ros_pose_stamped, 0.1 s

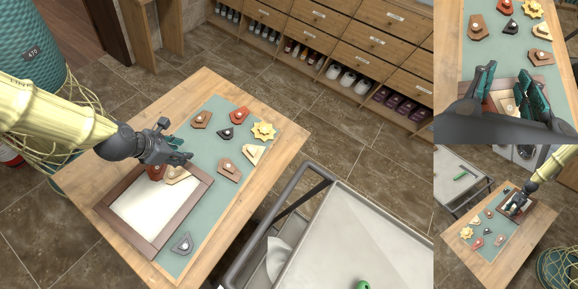R 763 -96 90, 35 51 -79, 82 -57 0, 46. Camera 944 -376 676, -13 51 -85, 93 36 7
pose: {position: {x: 0.7634, y: -0.0962, z: 0.0902}, orientation: {x: -0.837, y: -0.441, z: -0.287, w: 0.152}}
gripper: {position: 0.0455}

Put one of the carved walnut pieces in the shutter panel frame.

pose: {position: {x: 0.7607, y: -0.0436, z: 0.0930}, orientation: {x: -0.823, y: -0.466, z: -0.282, w: 0.160}}
